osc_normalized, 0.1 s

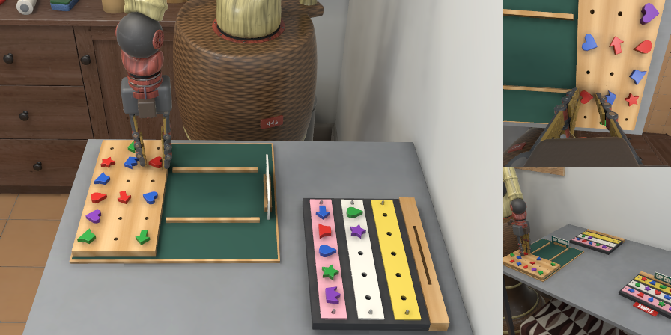R 360 -331 47, 0 0 -100, -24 -97 0, 34. Base. Camera 1393 -511 871, -72 28 -64, 35 94 1

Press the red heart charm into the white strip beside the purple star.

[0.000, 0.000, 0.000, 0.000, 0.000, 0.000, 0.74, 0.000, 0.000, 0.000]
